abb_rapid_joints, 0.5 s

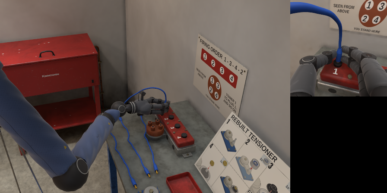R joints 27 30 -68 95 46 -34 119, 892 -95 975, 98 5 -19, 6 -100 5, 8, tips 0 -15 176, 15 15 178, -15 16 178. Torso joints 935. Base. Camera 231 -1244 1865, 36 76 -54, 90 -43 1
MoveAbsJ [27.2,29.5,-67.6,95.0,46.1,-34.3,119.5], vmax, fine, tool0;
g_MoveTo 8.0;
Set_thumb [0.0,-15.1,176.0];
Set_index [15.2,14.6,178.4];
Set_middle [-15.2,16.2,178.2];
Set_torso [935.2];
Set_base [0.0,0.0,0.0];

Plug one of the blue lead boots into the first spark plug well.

MoveAbsJ [26.6,28.8,-67.4,92.7,45.2,-32.6,120.6], vmax, fine, tool0;
g_MoveTo 0.0;
Set_thumb [0.0,3.6,167.8];
Set_index [15.2,-0.3,171.9];
Set_middle [-15.2,0.7,172.2];
